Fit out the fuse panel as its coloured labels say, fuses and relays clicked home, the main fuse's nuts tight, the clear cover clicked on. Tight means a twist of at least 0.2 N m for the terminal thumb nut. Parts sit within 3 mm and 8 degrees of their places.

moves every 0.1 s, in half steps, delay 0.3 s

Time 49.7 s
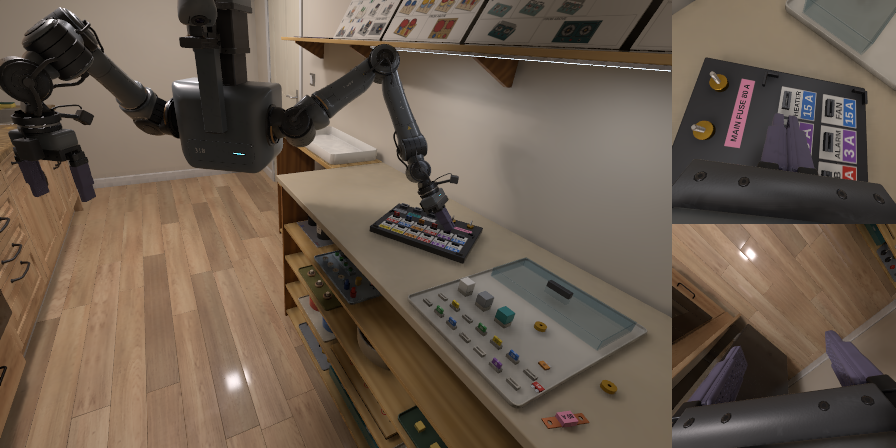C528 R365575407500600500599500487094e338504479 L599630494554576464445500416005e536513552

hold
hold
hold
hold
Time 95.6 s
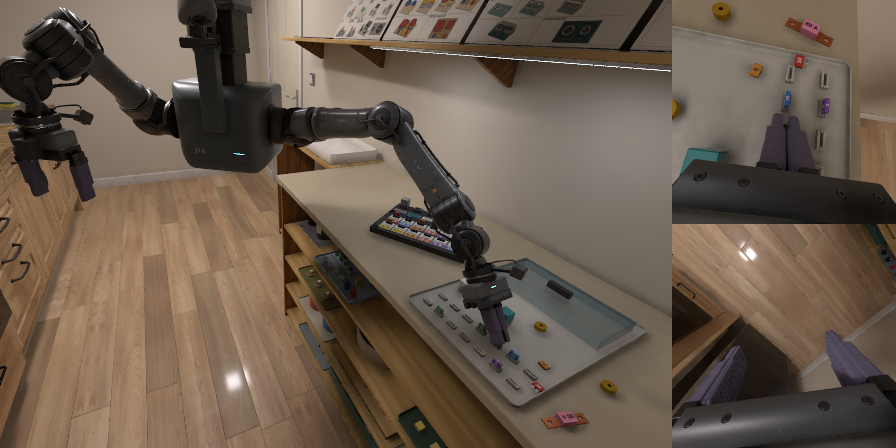C528 R365575407500600500599500487094e338504479 L594636379529577443411500455005e536544474

hold
L500484500
L499470502500498500500
L499466512500488500500e495464507
L499470526500476500500e491454509
L494474543500464500500e493448520
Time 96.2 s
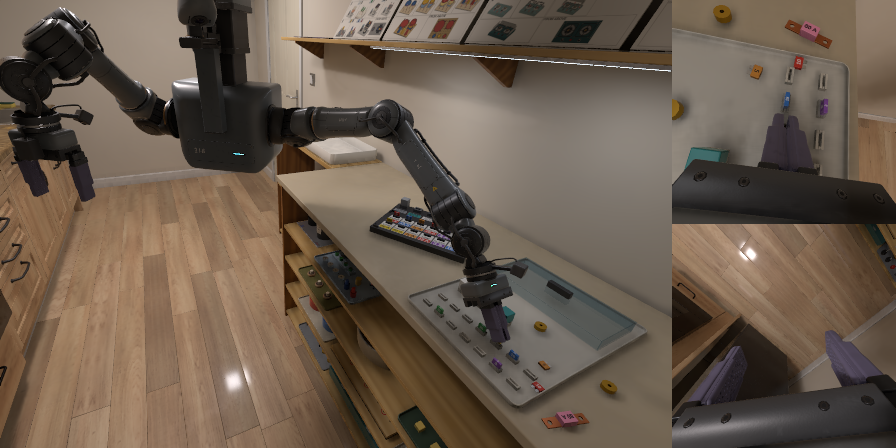C528 R365575407500600500599500487094e338504479 L594632380529577443411500455005e536541475

L492478560500454500500e495450524
L489482571500446500500e490454517
L491484575501440498500
L490488576503438500500
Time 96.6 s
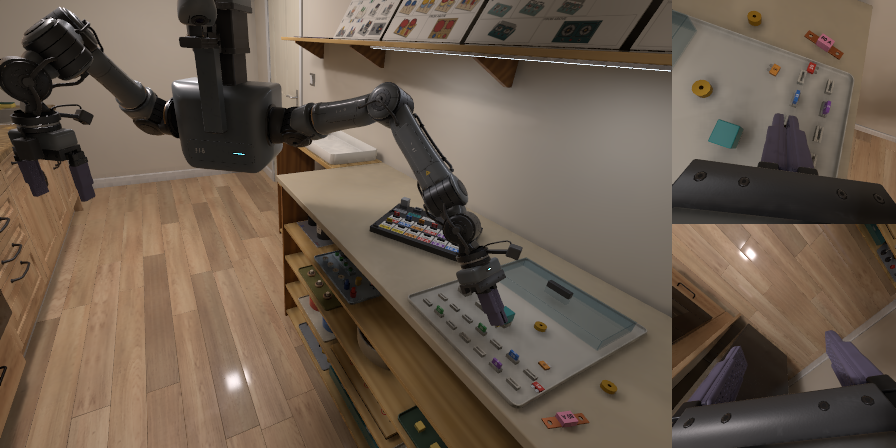C528 R365575407500600500599500487094e338504479 L592627389542576451425499434005e535531479

L489490578502438501500
L486492581500436500500
L485494580501436498500
L483496579503436500500
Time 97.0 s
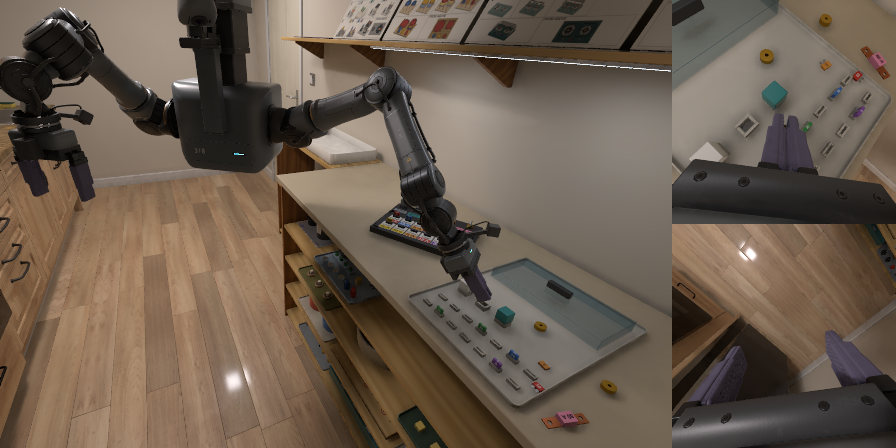C528 R364574407500600500599500487094e338504479 L590624405559577475462499408005e532525480

L482496580502436501500
L481496582502436501500
L479498581502436501500
L478498580500436500500e485502480
